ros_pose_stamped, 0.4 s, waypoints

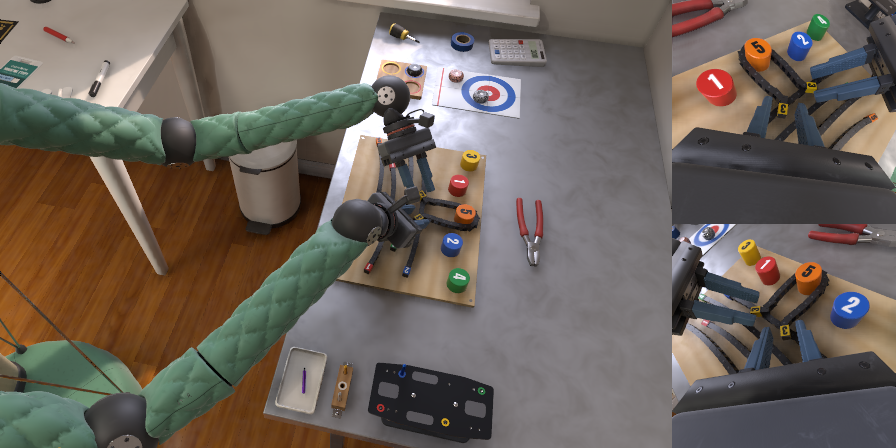R 945 395 33, 54 60 -59, 72 -70 -5, 33. L 951 470 32, 45 -66 -60, -80 -59 5, 33. Camera 873 -281 935, -8 57 -82, 99 15 1
right_pose: {position: {x: 0.9446, y: 0.3949, z: 0.0331}, orientation: {x: -0.827, y: -0.336, z: -0.405, w: 0.197}}
right_gripper: {position: 0.0333}
left_pose: {position: {x: 0.9508, y: 0.4705, z: 0.0319}, orientation: {x: 0.804, y: -0.393, z: 0.387, w: 0.222}}
left_gripper: {position: 0.0333}

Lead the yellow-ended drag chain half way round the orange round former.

right_pose: {position: {x: 0.9240, y: 0.3700, z: 0.0939}, orientation: {x: -0.827, y: -0.336, z: -0.405, w: 0.198}}
left_pose: {position: {x: 0.9325, y: 0.4978, z: 0.0923}, orientation: {x: 0.804, y: -0.394, z: 0.387, w: 0.222}}
